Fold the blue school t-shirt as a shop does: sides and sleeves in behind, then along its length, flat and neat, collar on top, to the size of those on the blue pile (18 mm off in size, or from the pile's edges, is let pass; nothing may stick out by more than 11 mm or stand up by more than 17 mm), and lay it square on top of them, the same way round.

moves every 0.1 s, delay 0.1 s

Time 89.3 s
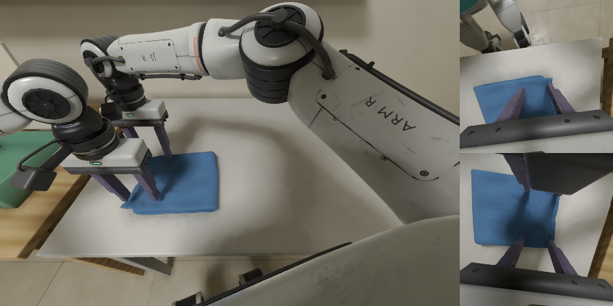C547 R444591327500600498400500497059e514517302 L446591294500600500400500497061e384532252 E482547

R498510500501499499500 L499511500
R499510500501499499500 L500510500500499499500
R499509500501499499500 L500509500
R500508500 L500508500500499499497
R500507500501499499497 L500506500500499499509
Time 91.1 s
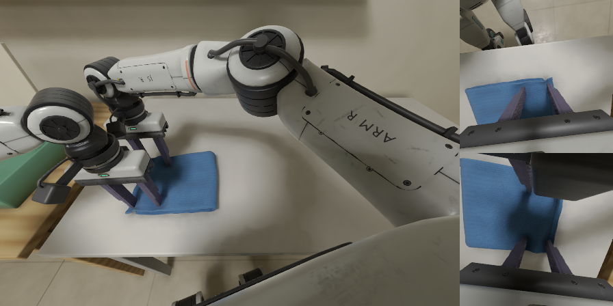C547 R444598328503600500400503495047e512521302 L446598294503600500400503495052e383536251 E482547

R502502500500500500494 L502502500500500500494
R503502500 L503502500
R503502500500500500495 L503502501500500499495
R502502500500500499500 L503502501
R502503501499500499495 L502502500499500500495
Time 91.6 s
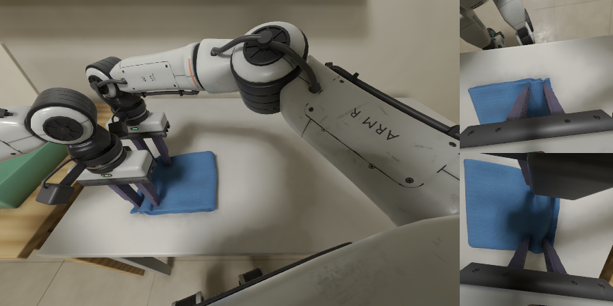C547 R446598328504600501400504495037e513520303 L447598294504600501400504495037e383536252 E482547

R503503501 L502502500
R503502500500500499496 L502502500500500499496
R503502500 L503502500
R503503500500500499495 L503502500500500499495
L503502500
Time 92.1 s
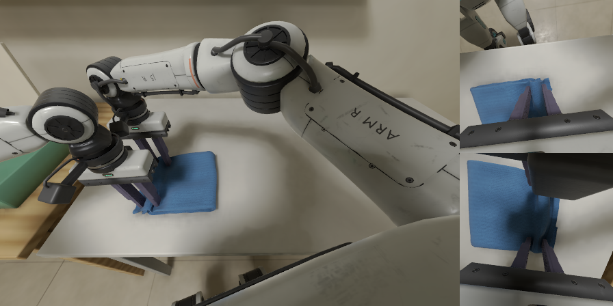C547 R447598328505600500400505495025e514520303 L449598294505600500400505495026e383537252 E482547

R503503500500500499490 L503503500500500499490
R504503500500500498490 L504503500500500499490
R504503501499500498492 L504502500499500498491
R503503501499500499492 L503503500499501499491
L501503500500500500494
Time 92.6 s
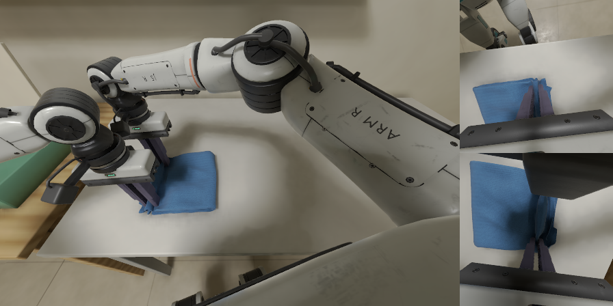C547 R448598328506600500400506495009e513520303 L450598295507600500400507494013e384537252 E482547

L501502500500500500494
L500503500500500499494
L500503500499500499494
L501503500499500500495
hold
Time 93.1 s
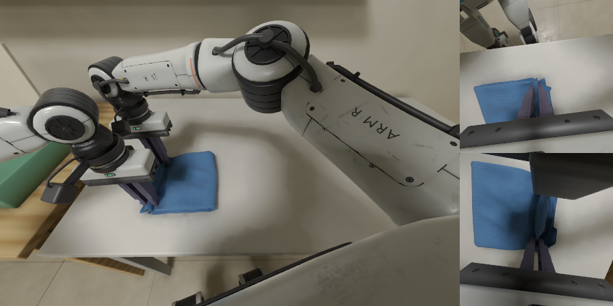C547 R448598328506600500400506495009e514520303 L450598295507600500400507494011e383537252 E482547

L500502499
hold
hold
hold
R502503500500500499509 L500503500500500499510
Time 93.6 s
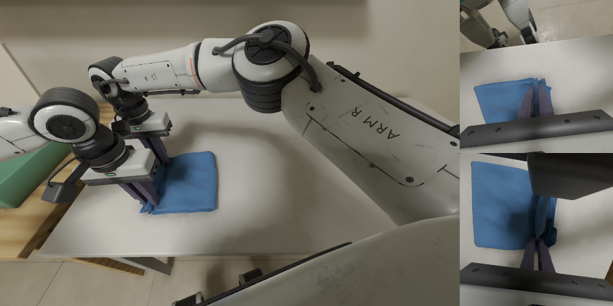C547 R448598328506600500400506495009e514520303 L450598295507600500400507494011e384537252 E482547

R502503500500500499516 L500503500500500499514
hold
R500503500500500500516 L500502499499501501507
hold
R500503500500500501508 L500503500500500501508
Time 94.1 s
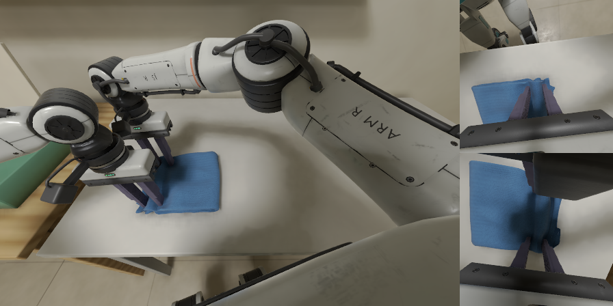C547 R448598328507600500400507495031e514520303 L450598295507600500400507495031e383537252 E482547

L500503500500500502500
R499503500500500501508 L500502500499500502507
R499503500
R500503500499500501508 L500502500500500500508
hold
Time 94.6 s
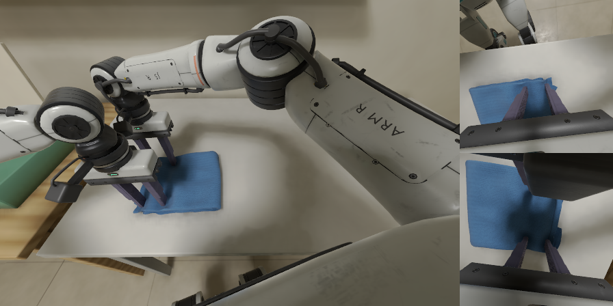C547 R448598328505600500400505495052e516519304 L450598295505600500400505495052e384537254 E482547

R499503500500500501508 L499502500500500501508
R499502500500500501500
R500502500500500501509 L499502500500500501509
R499502500500500502500 L498502500500500502500
R497502500500500502509 L497501500500500502508
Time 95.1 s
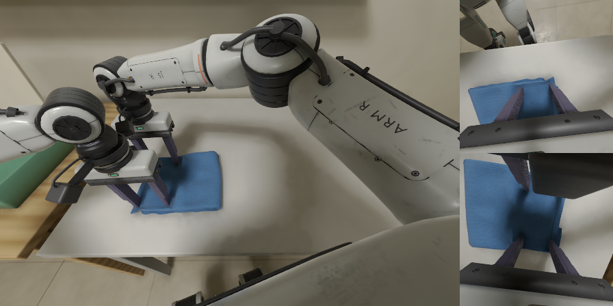C547 R448598328503600500400503495068e517518305 L450598295503600500400503495068e385536254 E482547

R496502500 L496501500499500502500
R496501499499500501508 L496501500499500502509
R495501499 L495501500
R495501500500500501508 L495501500500500501508
R494501500 L495501500
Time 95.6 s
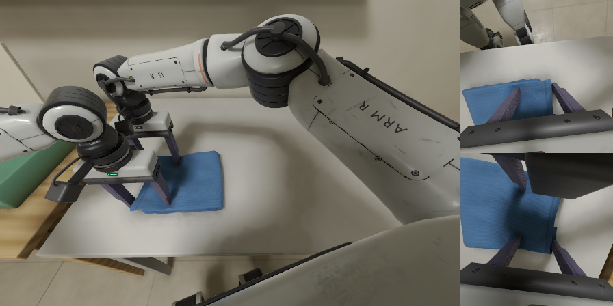C547 R447598328501600500400501495084e516519305 L448598294500600500400500495084e385536254 E482547

R495502500500500501506 L495501500500500500506
R495502500 L495501500
R496500500 L496500500
R497496500 L498496500
R499490500 L500490500
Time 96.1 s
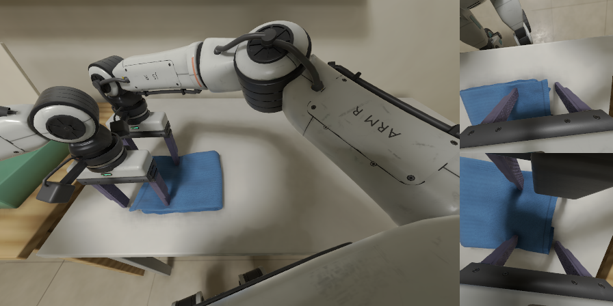C547 R444598328501600500400501495099e514520303 L446598294501600500400501495098e383536252 E482547

R502484500 L503484501e503487503
R506480500 L506480501e506486506
R512480499 L512480500
R517482500 L517482499
R523485500 L523485500
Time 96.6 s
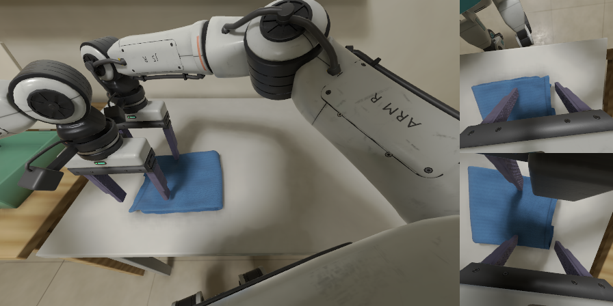C547 R448588328500600500400500495098e521512305 L450588294500600500400500495098e387529256 E482547

R524488500 L525488500
R516493500 L516494500
hold
hold
L500500500
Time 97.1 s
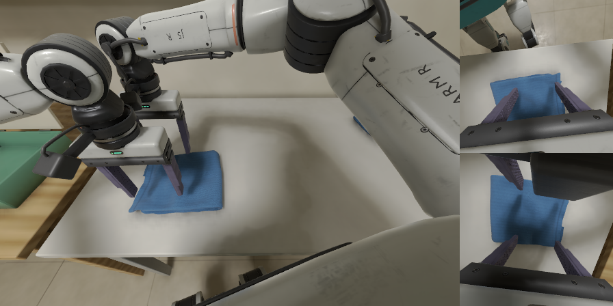C547 R456584328500600500400500495098e528508308 L458584294500600500400500495098e392527260 E482547

L500500500
R502501498 L496499498500502500500
R505501496500500500497 L492498496500503500500
R507501495 L489496494500504500500
R508501495500499500500 L488496493500505500497
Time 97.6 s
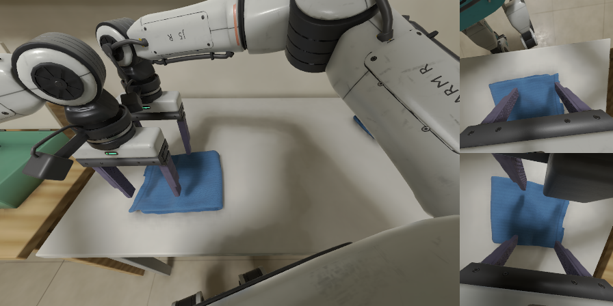C547 R457584326500600500400500495098e530507308 L455583293500600500400500498098e389528258 E482547

R508502494 L487496492500506500500
R508502493 L486496492500507500500
R509503493 L485496492500508500500
R510503492500500500496 L485496491500508501497
R510504490 L485496491500509501500
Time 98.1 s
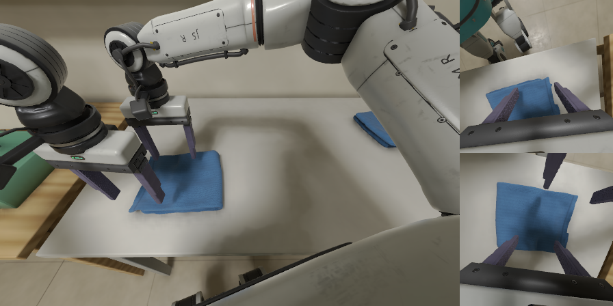C547 R462586323500600500400500494091e536504309 L448581289501600500401501511092e383528251 E482547

R511505489500499499500 L485496491499510500500
R511505489 L484497490499510500500
R510505490499499500500 L484498491500511500496
R509506490 L485498491500511500500
R508507491500500500497 L486498491500511501500e492497485
